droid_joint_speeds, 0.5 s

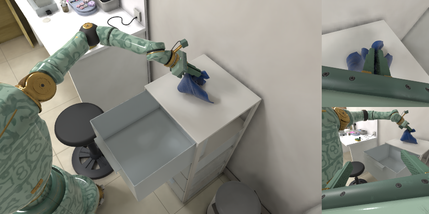R joints 60 34 -35 102 -74 87 -96, 449 -51 1057, -34 94 -8, 91 35 22, 110. L joints 52 94 -40 95 -135 47 30, 562 640 1012, 77 34 -54, 40 -92 -2, 7. Torso joints 234. Camera 716 -85 1738, -24 55 -80, 91 41 0

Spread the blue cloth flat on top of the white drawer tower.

[0.00, 0.00, 0.00, 0.00, 0.00, 0.00, 0.00, 0.00, 0.25, 0.45, -0.70, 0.63, -0.53, -0.33, 0.95, 0.93, 0.001]
